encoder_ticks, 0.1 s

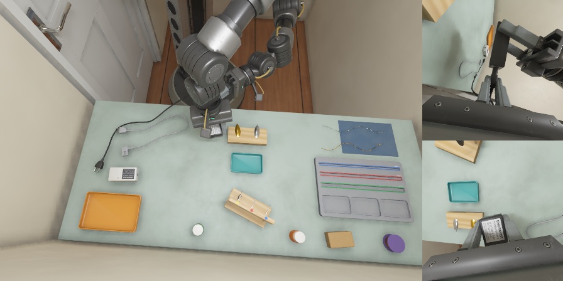R joints 104 -16 114 112 67 -8 -151, 512 -398 111, 22 -1 -97, -53 -84 -11, 45. L joints 41 -15 -57 67 -41 0 120, 424 -335 120, -9 -99 -14, 3 -14 99, 12. Torso joints 719. Camera 692 -581 753, -25 23 -94, 66 75 1
3230,1862,3349,3322,2805,1958,333,45,2511,1882,1405,2810,1586,2050,3410,12,719

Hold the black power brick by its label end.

3230,1862,3349,3322,2805,1959,332,35,2520,1875,1405,2789,1586,2061,3405,0,720
